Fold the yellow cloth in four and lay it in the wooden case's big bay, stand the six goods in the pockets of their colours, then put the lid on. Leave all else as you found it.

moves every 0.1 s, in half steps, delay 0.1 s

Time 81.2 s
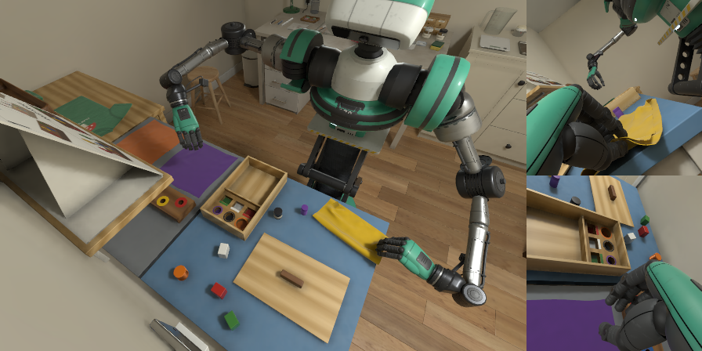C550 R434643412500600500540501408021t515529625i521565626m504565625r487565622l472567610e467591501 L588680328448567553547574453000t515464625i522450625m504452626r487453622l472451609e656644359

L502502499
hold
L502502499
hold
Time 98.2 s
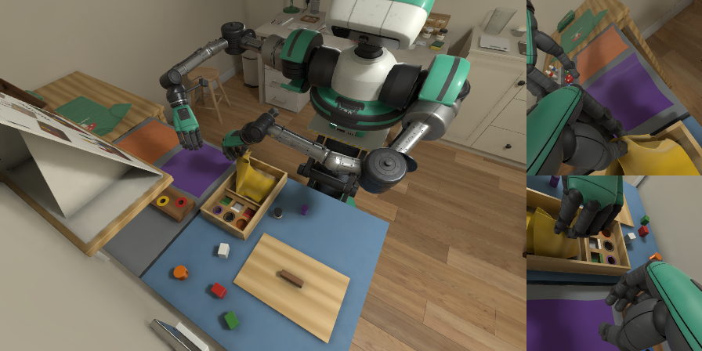C550 R434643412500600500540501408021t515529625i521565626m504565625r487565622l472567610e467591501 L470655404493600505584508446000t515464625i522450625m504452626r487453622l472451609e567612346

L553548464511500517500e578556455
L559548463510500515500e583558462
L556544465510500515500
L551544468509500513500
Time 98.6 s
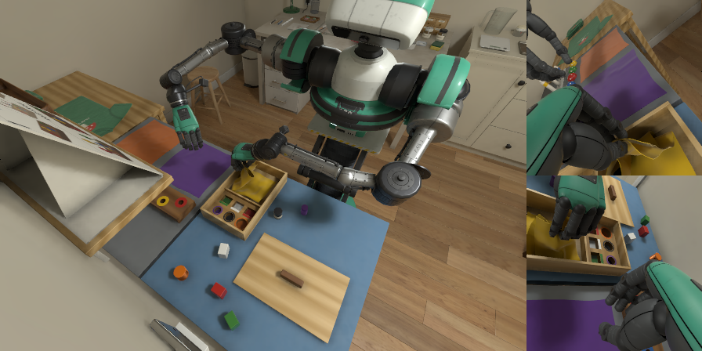C550 R434643412500600501540501408021t515529625i521565626m504565625r487565622l472567610e467591501 L479665398482598511583521448000t515464625i522450625m504452626r487453622l472451609e583622338

L547542469507500510500
L543538471506500508500
L538534474504500507500
L533532478
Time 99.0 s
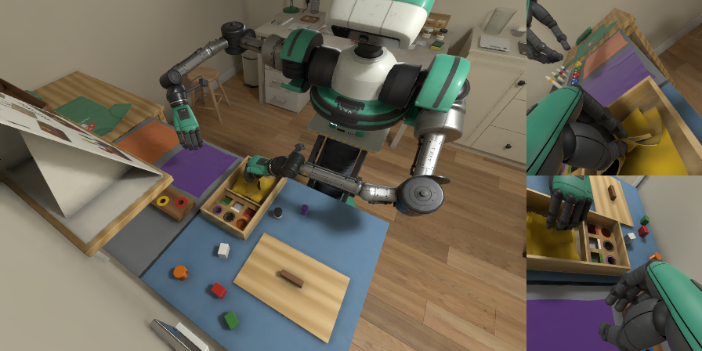C550 R434643412500600500540500408021t515529625i521565626m504565625r487565622l472567610e467591501 L488673392475595516581530449000t515464625i522450625m504452626r487453622l472451609e596628335

L529528483
L523524484
L513514491
L505504497
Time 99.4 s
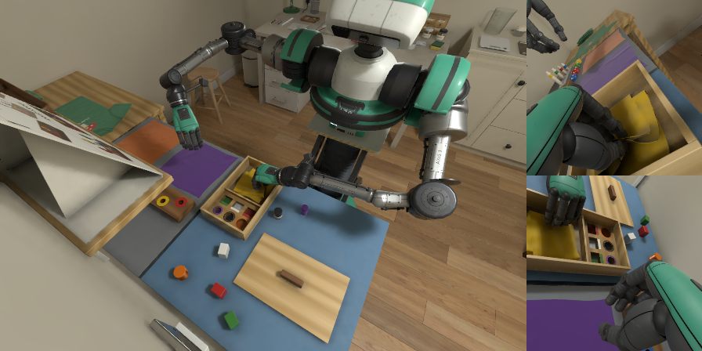C550 R434643412500600500540501408021t515529625i521565626m504565625r487565622l472567610e467591501 L494678389474595516581531449000t515464625i522450625m504452626r487453622l472451609e601629334

hold
L500500500
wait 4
Lt501491497i499504498m500501498r500497500l500497501
Lt500499498i499495500m500492499r500493500l499491501
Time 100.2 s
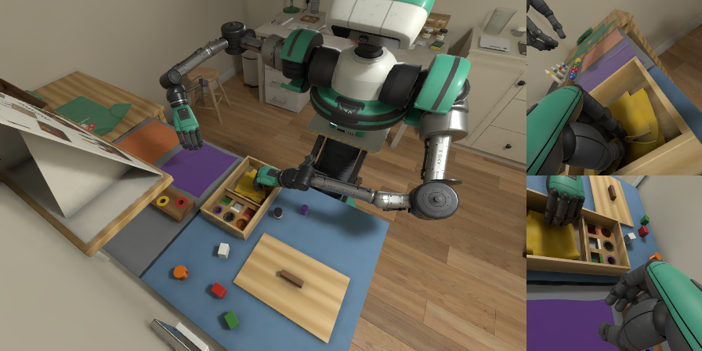C550 R434643412500600500540501408021t515529625i521565626m504565625r487565622l472567610e467591501 L494679389474595516581531449000t515464625i522450625m504452626r487452622l472450609e601629334

Lt500505499i499487501m500486500r500489500l500486501
Lt500507500i499487500m500486500r500486501
Lr500490500l500494499
Lm500497500l500496499
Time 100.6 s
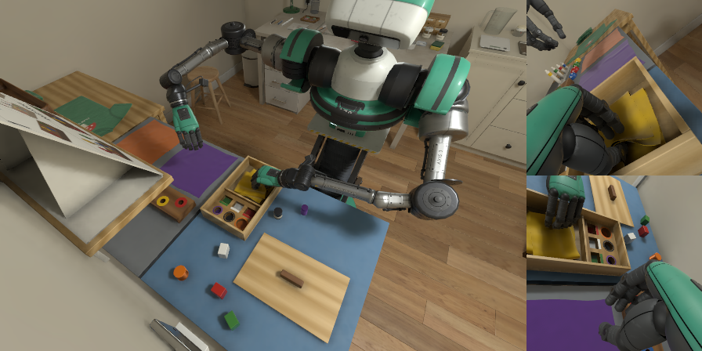C550 R434643412500600500540501408021t515529625i521565626m504565625r487565622l472567610e467591501 L494679389474595516581531449017t515469624i521437625m504437625r487438622l472437610e601629334

Li500499500
hold
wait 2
L508488494
L517472489
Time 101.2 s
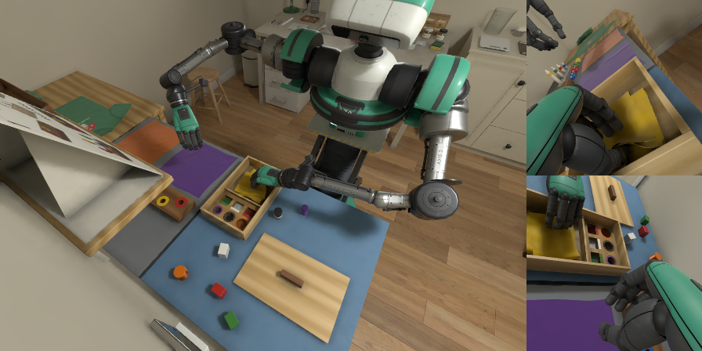C550 R434643412500600500540501408021t515529625i521565626m504565625r487565622l472567610e467591501 L494679389474595516581531449019t515470624i521436625m504436625r487436621l472434609e602629334

L522450486497500495500
L524434486492500488500e503454476
L533426481488500482500e500438471
L543428474486500476500
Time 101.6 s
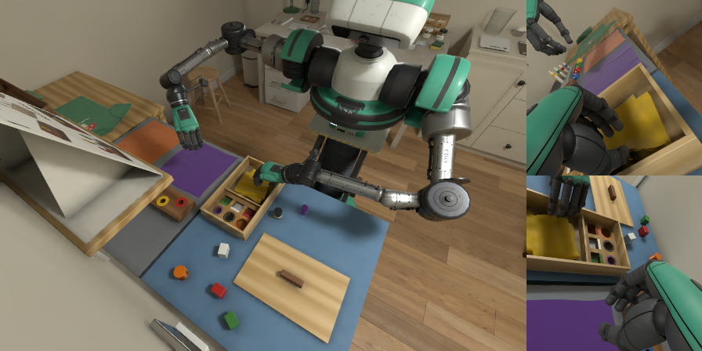C550 R434643412500600500540501408021t515529625i521565626m504565625r487565622l472567610e467591501 L499668386478597513582525449019t515470624i521436625m504436625r487436621l472434609e604621329

L558450464485500474500
L569476456485502474500
L564494460488502479500
L548498471493500486500
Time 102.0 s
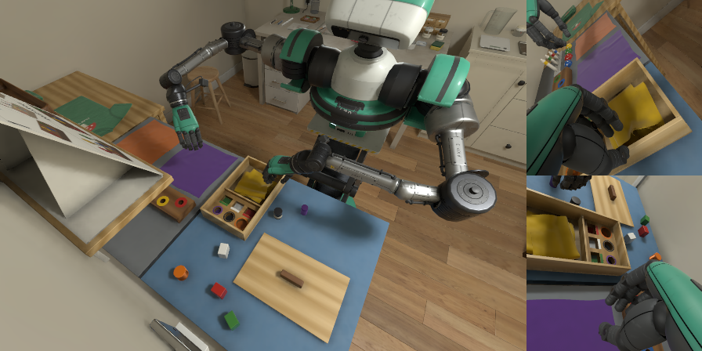C550 R434643412500600500540501408021t515529625i521565626m504565625r487565622l472567610e467591501 L511660378495600503584506447019t515470624i521436625m504436625r487436621l472434609e610612325

L526500485494500492500
hold
L502502499
hold
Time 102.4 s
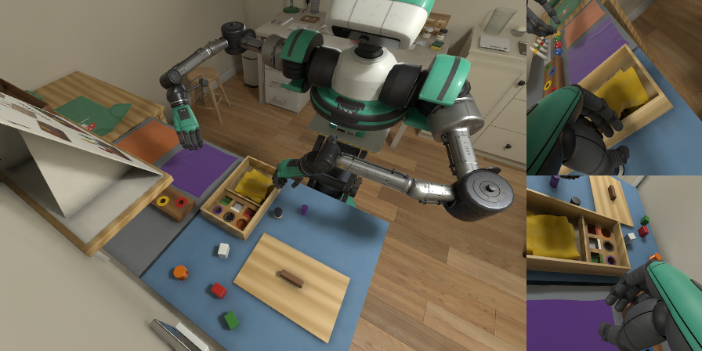C550 R434643412500600500540501408021t515529625i521565626m504565625r487565622l472567610e467591501 L516660375500600500585500447019t515470624i521436625m504436625r487436621l472434609e612611325

hold
Li500499500
Lt500507501i500491502m501506495r500503499
Lt500521502i498476502m501518480r502516488l503509496
Lt500534501i496466500m502519464r503526467l507524482
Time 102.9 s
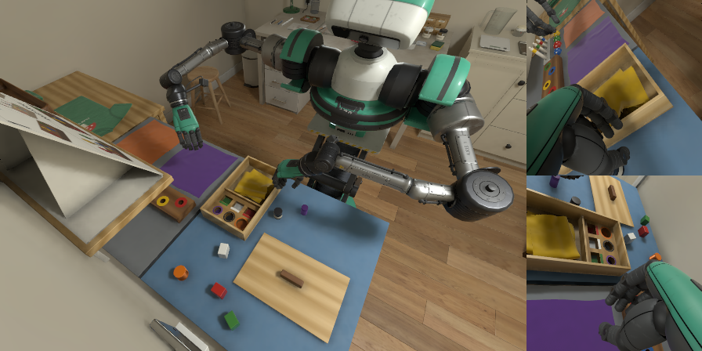C550 R434643412500600500540501408021t515529625i521565626m504565625r487565622l472567610e467591501 L516660375500600500585500447028t515478626i520426627m506445618r488442618l473436608e612611325

Lt500534498i497470497m500512462r502519455l507525466
Lt500522496i496481496m500502473r501506464l504516460
Lm501501488r500499481l501504471
Lm501500494l500500488
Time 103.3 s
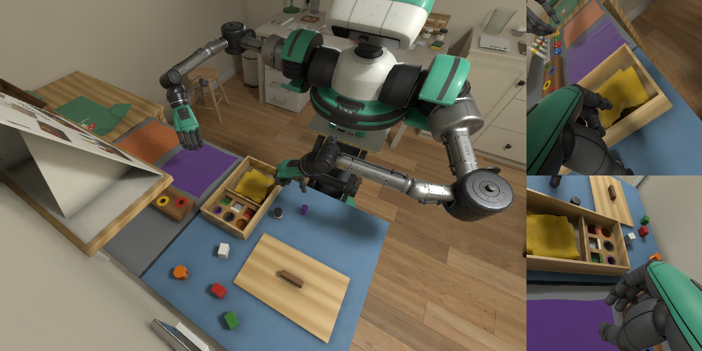C550 R434643412500600500540501408021t515529625i521565626m504565625r487565622l472567610e467591501 L516660375500600500585500447070t515511623i516396624m505457578r490461571l479462565e612611325

Lm501500496
Lr500500498l500500498
L498500497500494500500t500490501i499505501r500499497l500499497
L493502490500484500500t500485501i499511501r500499497
